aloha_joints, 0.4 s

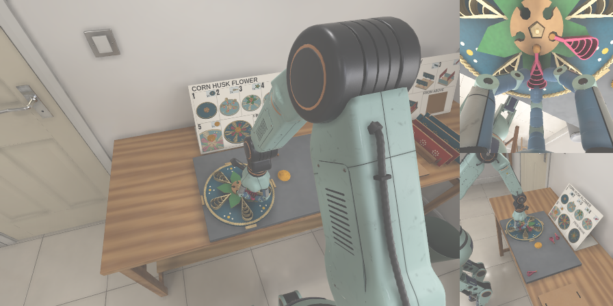R joints 0 29 120 0 23 86, 397 -3 72, 0 0 -100, 7 -100 0, 20, tips 0 -17 146, 16 9 146, -16 9 146. Torso joints 269. Base. Camera 47 188 755, 62 -19 -76, -29 -96 0
[0.004, 0.507, 2.096, -0.008, 0.397, 1.505, 0.14, 0.000, -0.017, 0.146, 0.016, 0.009, 0.146, -0.016, 0.009, 0.146, 0.269, 0.000, 0.000, 0.000]

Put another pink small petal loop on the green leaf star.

[0.004, 0.529, 2.095, -0.009, 0.375, 1.505, 0.04, 0.000, -0.010, 0.143, 0.006, 0.003, 0.141, -0.006, 0.004, 0.141, 0.269, 0.000, 0.000, 0.000]
